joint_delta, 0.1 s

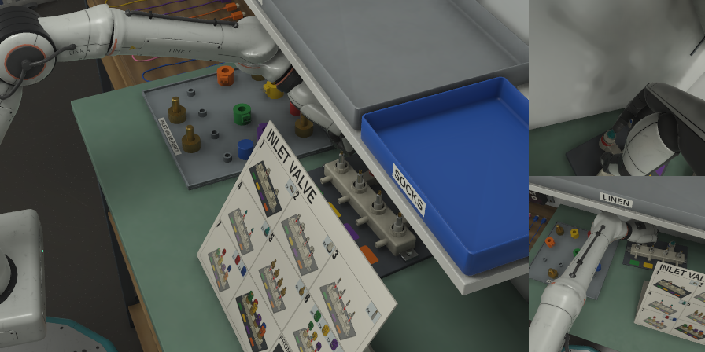R joints -11 27 84 -68 47 78, 827 30 80, 29 -3 -96, 71 -66 24, 25, tips 21 33 177, 22 96 178, 9 62 105, -14 57 94, -30 55 85. Torso joints 320. Base. Camera 407 -1131 1130, 14 72 -68, 98 -22 -3

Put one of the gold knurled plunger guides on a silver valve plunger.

R500500500501499499502i499504500m500500500r500500500l500500500 B500500500
